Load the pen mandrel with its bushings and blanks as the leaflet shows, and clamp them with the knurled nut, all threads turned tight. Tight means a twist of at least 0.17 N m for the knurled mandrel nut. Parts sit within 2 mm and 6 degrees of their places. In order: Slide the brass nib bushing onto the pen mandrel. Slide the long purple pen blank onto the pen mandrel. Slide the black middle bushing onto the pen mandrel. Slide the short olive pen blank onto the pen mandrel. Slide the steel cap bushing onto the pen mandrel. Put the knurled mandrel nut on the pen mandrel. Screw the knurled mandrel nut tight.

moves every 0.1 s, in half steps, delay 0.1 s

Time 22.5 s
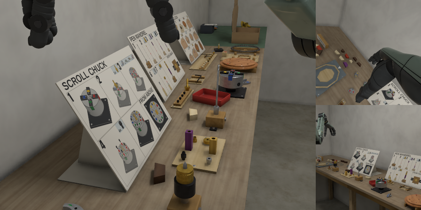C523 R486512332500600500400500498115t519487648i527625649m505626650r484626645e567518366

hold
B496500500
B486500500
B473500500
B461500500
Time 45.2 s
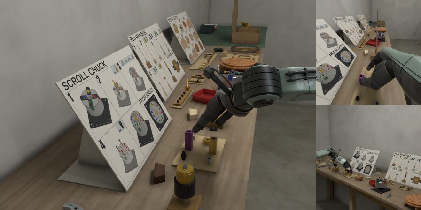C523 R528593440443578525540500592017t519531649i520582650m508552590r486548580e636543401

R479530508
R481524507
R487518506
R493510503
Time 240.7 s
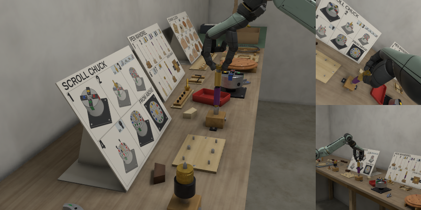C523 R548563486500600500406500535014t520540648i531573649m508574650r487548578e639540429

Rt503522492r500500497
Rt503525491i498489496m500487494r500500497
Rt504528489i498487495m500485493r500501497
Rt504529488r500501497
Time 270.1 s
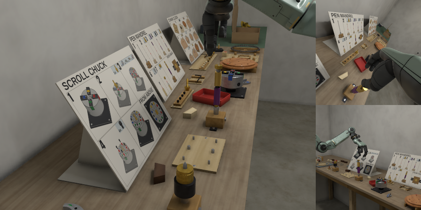C523 R540551495498600500519500598039t519527649i530586650m508586649r487548579e612526430

R454494552501520505500
R463496541503516507500
R472498530502512504500
R485498517
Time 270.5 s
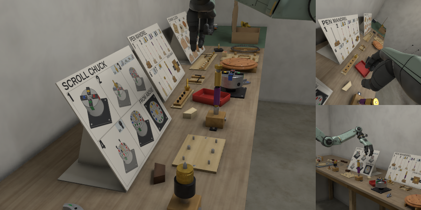C523 R530550506495600502533500594039t519527649i530586650m508586649r487548579e602514437

hold
hold
R501500498502500501500
hold
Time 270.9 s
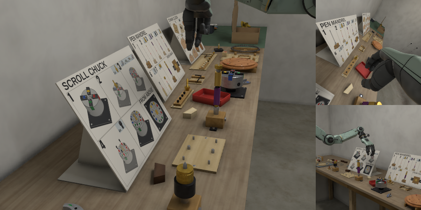C523 R528550508494600502536500593039t519527649i530586650m508586649r487548579e600511439

hold
Rt500496501i499506502m500495498
Rt500484502i497519503m498481485
Rt500470501i494527501m498471465
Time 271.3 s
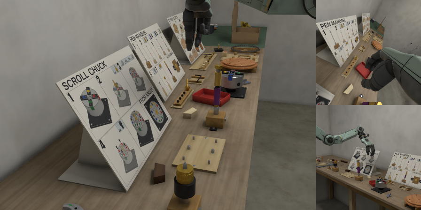C523 R528550508494600503536500593040t519526649i530587650m508585649r487548579e600511438

Rt501467498i494531497m500473448
Rt501475497i493521496m501485461
Ri494512497
Rt500495499m501499493
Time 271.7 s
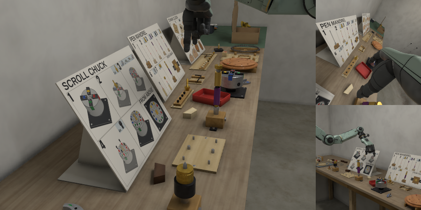C523 R528550508494600503536500593075t520492649i523621650m507552598r487548579e600511438

Rm500501495
Rm500501496
R500504500
R500516500e500516500
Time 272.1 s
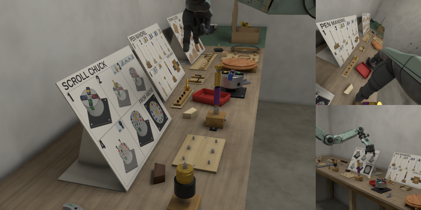C523 R528550508494600503536500593082t520487648i519624649m508552590r487548579e600511438

R500528500e500530500
R500536500e500538500
R500542500e500540500
R500550500e503542499
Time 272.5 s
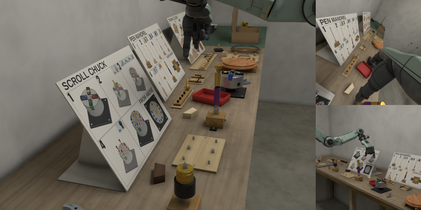C523 R528556508494600503536500593082t520487648i519624649m508552590r487548579e600517438

R500548500e503542499
R500542500e500540500
R500540500e500540500
R500536500e500540500
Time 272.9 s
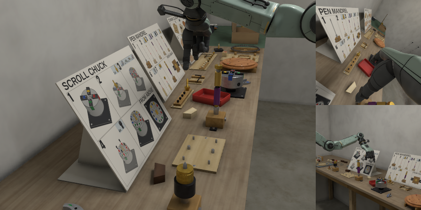C523 R528566508494600503536500593082t520487648i519624649m508552590r487548579e600526438

R500538500e500542500
R500540500e500542500
R500542500e500542500
R500542500e500542500
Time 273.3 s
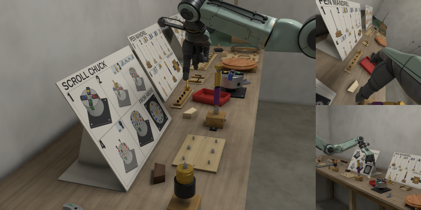C523 R528575508494600503536500593082t520487648i519624649m508552590r487548579e600535438

R500542500e500542500
R501540498e500542500
R501540498e500542500
R500542500e500542500
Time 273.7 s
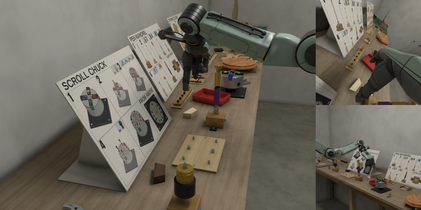C523 R528585508494600503536500593082t520487648i519624649m508552590r487548579e600544438

R500542500e500542500
R500540500e500540500
R500538500e500538500
R500534500e500538500
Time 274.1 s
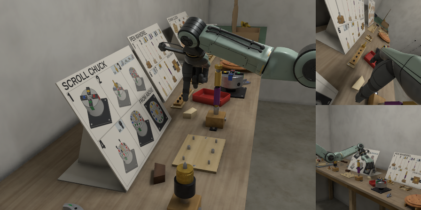C523 R528594508494600503536500593082t520487648i519624649m508552590r487548579e600553438

R500528500e499538502
R500518500e499528502
hold
hold
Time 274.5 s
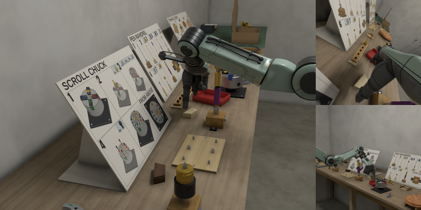C523 R528600508494600503536500593082t520487648i519624649m508552590r487548579e600561438

hold
hold
hold
R501506494500512500500t500503501i500496501
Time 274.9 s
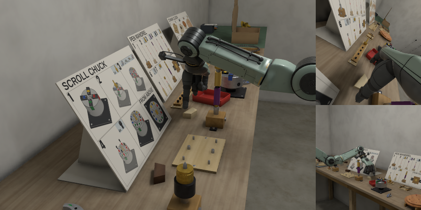C523 R528600508494600503536500593082t520487648i519624649m508552590r487548579e600561439

R502510489500520500500t500507501i500493501
R501508491500514500500t500510501i500491501
Rt500511500i500493499
Rt499510500i500497498
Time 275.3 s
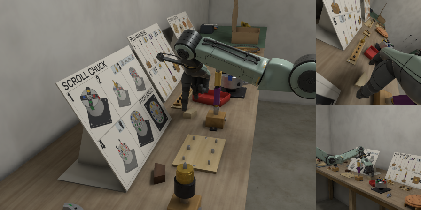C523 R529602507494600503545500589067t520496649i519611652m508552590r487548579e598559438

R498500499498502499500t499510500
R499506495498512499500t500511500i500497499
R500512488499520497500t500504500i500496500
R500514488501522498500t500504500i500495500
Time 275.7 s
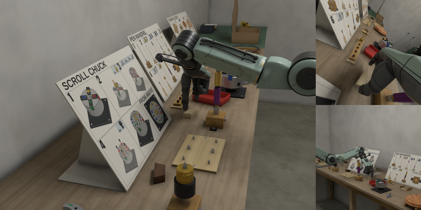C523 R529603506495600503550500586052t519508649i520608650m508552590r487548579e597558438

R502514489500520500500t500503500i500495500
R501516494498512499500i500495500
R501518498498506499500i500497500
R501518498t501511500i501488500m500500497r500500498
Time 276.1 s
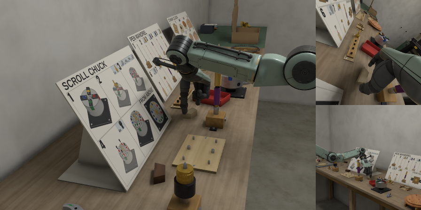C523 R529606504496600503560500580046t519511649i520601650m508552590r487548579e594554439

R500518500t500500499i500499500m501500500r500500501
R500518500t500499500m500500501r500500501
R500516500
R500510500
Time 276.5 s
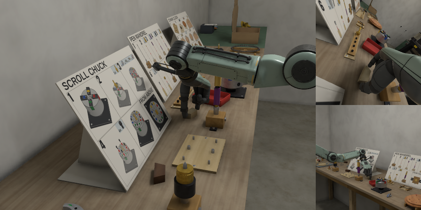C523 R529610504496600503561500579043t520513648i520599650m508552590r487548580e593553439

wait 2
Rt500502500i500498500
Rt500506500i500495500
Rt500509500i500492500
Rt500510500i500494500
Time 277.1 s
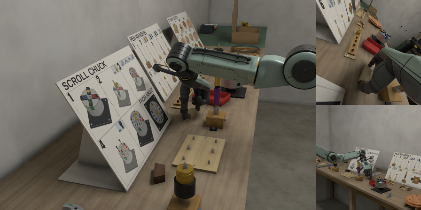C523 R529611504496600503561500579042t520514649i520598650m508552590r487548580e593553439

Rt500503500m500500499r500500499
Rt500506499i500492499m500499496r500500496
Rt500506499
Rt500507499i500492499m500500496r500500496
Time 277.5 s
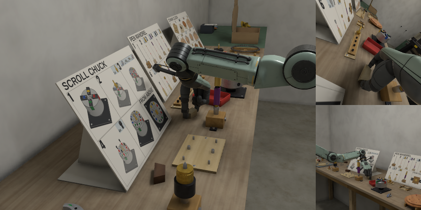C523 R529611504496600503561500579031t520522649i520591650m508552589r487549579e593553439

Rt501506499i501494499m500500496r500500497
Rt501505500i501495500m500500496r500500497
Rt500503500i500497500m500500496r500500497
R500496500t500500501i500500501r500500497
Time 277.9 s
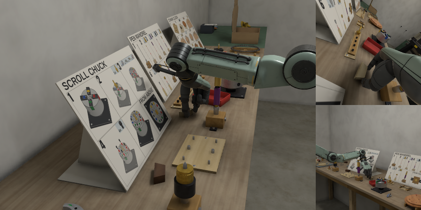C523 R529611504496600503561500579018t520529648i521583649m508552583r487549574e593553439

R501484498t499498500i499502500m500500501r500501500
R503470499t499495501i499505501m500500505r500500505
R497468501502492501500t499494500i499506500m500500506r500499507
R492474505502484501500m500500503r500499506
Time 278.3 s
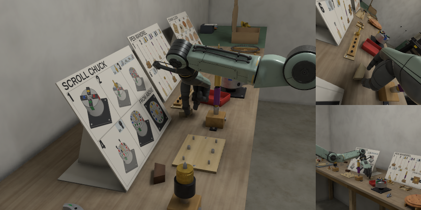C523 R529607504496600503561500579020t520528648i520584649m508552583r487549573e594554439

R493488503500488500500t500497500i500502500m500500503
R499496502m500500503
hold
Rm500501502
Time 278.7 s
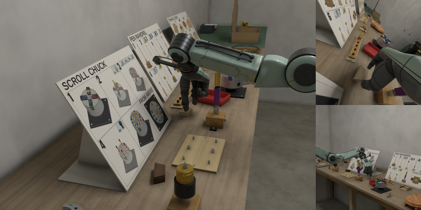C523 R528604505495600503554500584027t519524648i520589650m508551588r487548579e595555438

R497500501500498500500t500502500i500499500
R489500507500486500500t500506500i500495500
R478498513502472501500t500509500i500492500
R472500518501468503500t500511500i501489500
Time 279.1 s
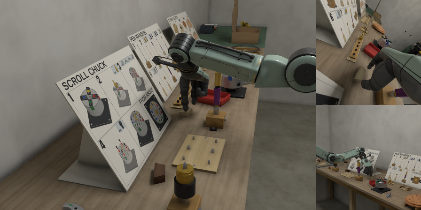C523 R527604505495600503551500586025t519525649i520588650m508552590r487548579e595555438

R470500519499468502500t500501500i500498500
R469500521501474503500t501504499i501495499m500500498r500501498
R468502518501482503500t501500500i500498500m500501500r500500501
R477508511502488501500t500503500i500496500r500500501
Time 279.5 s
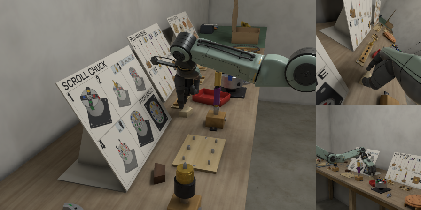C523 R520604510494600502530500595015t519532648i520580650m508552589r487548579e595555440

R489514507502494501500t500502501i500497501m500500501
R495516504t500501500i500499500
R499514502t500505499i501494499m500500498r500500498
R500514500t499500500i500499500m499500500r500501500
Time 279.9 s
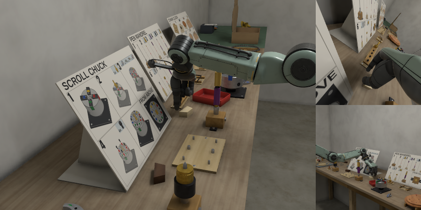C523 R517607512494600502524500597010t520535649i521576650m508552590r487548580e594552441

R501516498t500501500m500500501r500500501
R501514498m500500501r500500501
R503512499500498500500
R507506497498496499500
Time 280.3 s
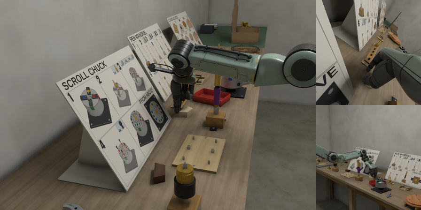C523 R517610511493600502524500597008t519537648i521575650m508552590r487548580e594553441

R510502495499496497500
R511500493499496497500
R511500493499496497500
R510500495499496497500
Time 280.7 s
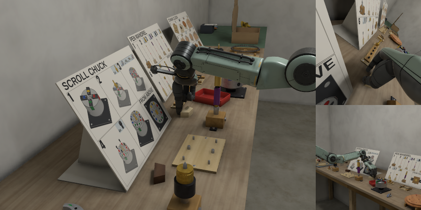C523 R519611510495600501521500598008t520537648i521575650m508553589r487548580e596556440

R511502493499496497500
R510500495499496497500
R510500495499496497500
R513500494499496497500
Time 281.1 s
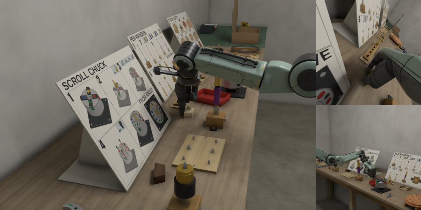C523 R521611509497600501518500598008t520537648i521575650m508553589r487548580e598559439

R510500495499496497500
R505500496
hold
hold
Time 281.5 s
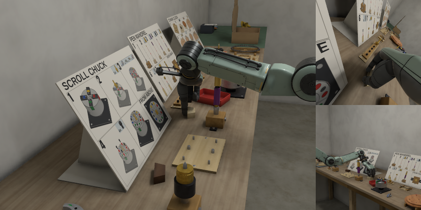C523 R523611508498600500516500599008t520537648i521575650m508553589r487548580e600562438

hold
R495490501
R491478504500502500500
R491464504502506501500
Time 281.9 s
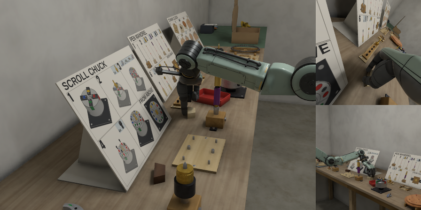C523 R523609508498600500516500599008t520537648i521575650m508553589r487548580e600561438

R496456502501508503500
R500460500501508503500
R500468500500506500500
R499480502500504500500
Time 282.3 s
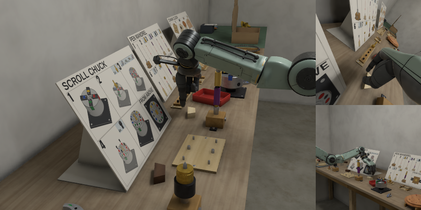C523 R522601508497600501521500598008t520537648i521575650m508553589r487548580e598558439

hold
R500502500
hold
hold
R501494498
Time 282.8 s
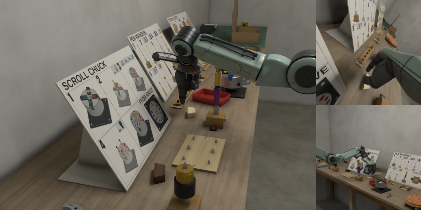C523 R522600509497600501523500597008t520537648i521575650m508553589r487548580e597557440

R500484500e500486500
R500474500e500470500
R500462500e500460500
R501456498e500460500
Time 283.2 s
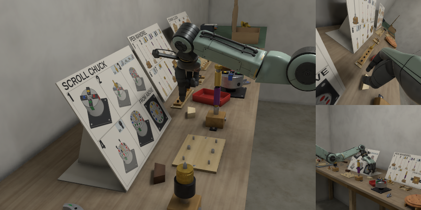C523 R521596509497600501523500597008t520537648i521575650m508553589r487548580e597554439

R500450500e500458500
R500452500e500458500
R500458500e500458500
R500460500e500460500
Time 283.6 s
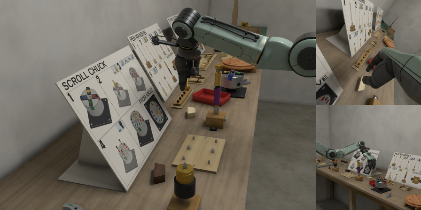C523 R521585509497600501522500597008t520537648i521575650m508553589r487548580e596544440

R500462500e500462500
R500462500e500462500
R501462498e500462500
R501464498e500462500
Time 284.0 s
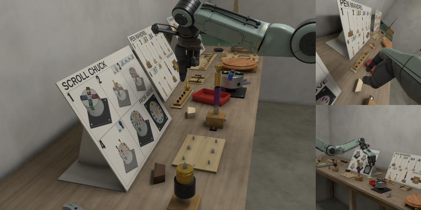C523 R521577509497600501523500597008t520537648i521575650m508553589r487548580e596536440

R500462500e500460500
R500460500e500460500
R500458500e500460500
R500460500e500460500
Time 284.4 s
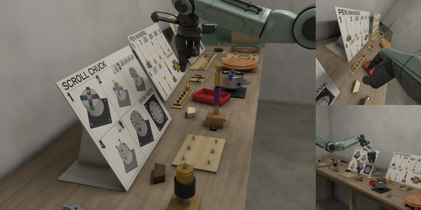C523 R522568509497600501523500597008t520537648i521575650m508553589r487548580e596527440

R500462500e500460500
R500460500e500460500
R500462500e500462500
R500462500e500462500
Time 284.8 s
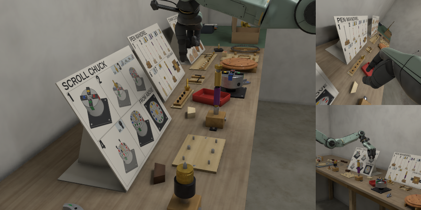C523 R522559509497600501523500597008t520537648i521575650m508553589r487548580e596518440

R500462500e500462500
R500466500e503464499
R501474498e503466499
R501486498e503478499
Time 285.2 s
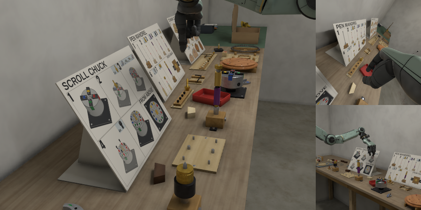C523 R521551509497600501523500597008t520537648i521575650m508553589r487548580e596510440

hold
hold
hold
hold
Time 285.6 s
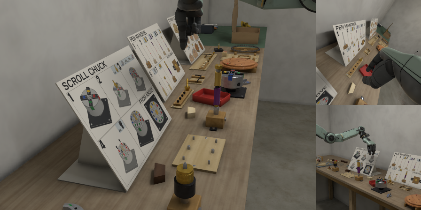C523 R522550509497600501523500597008t520537648i521575650m508553589r487548580e597507439

hold
Rt500499501i500502501m500500501
Rt499490502i500509502m499500506
Rt499476503i501524503m498511535
Rt500460500i504534501m498541555
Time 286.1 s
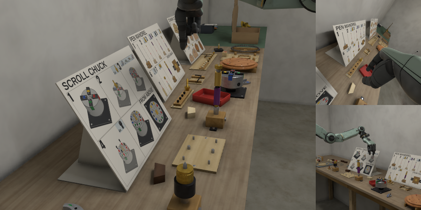C523 R522550509497600501523500597016t519532650i521581652m507552594r487548580e597507439

Rt501460497i507534498m500568550
Ri507527496m502561526
Ri506515496m503535505
Rt500496499m501513499
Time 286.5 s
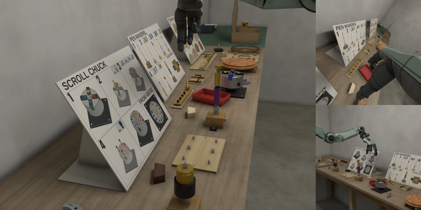C523 R522550509497600501523500597111t520489648i528622650m507618651r487548580e597507439

hold
Rt500501500i501501500m500499500
R510500492500490500500t500504501i501499499m500494500
R523502481500478500500t500507501i501495499m500491500
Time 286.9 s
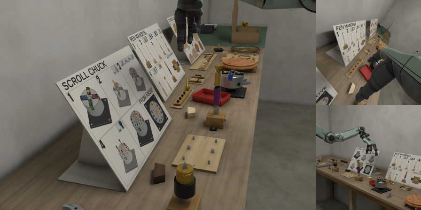C523 R522549508497600501521500598115t520488648i530621651m508624650r487548580e597507439

R532504475500472500500t500509501i500492499m500490500
R534504471501468498500t500511500i500491499m500489500
R535504470499468497500t499511500i500490500m500489500
R534504471499468497500t499511500i500490500m500489500
